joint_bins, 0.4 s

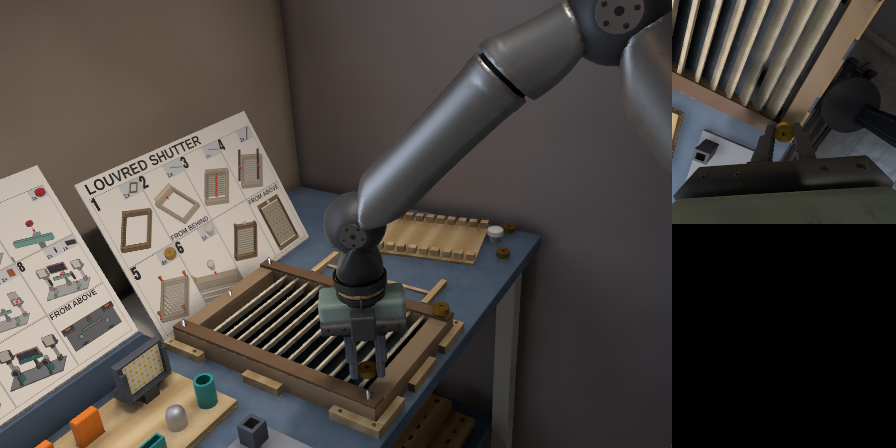R joints 10 31 27 109 -20 45 85, 513 95 877, -1 -1 -100, -83 -55 1, 25. Torso joints 474. Base. Camera 116 687 1459, 52 -72 -45, -83 -55 -8

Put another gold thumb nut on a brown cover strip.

126 127 128 130 127 126 130 0 128 128 128 128
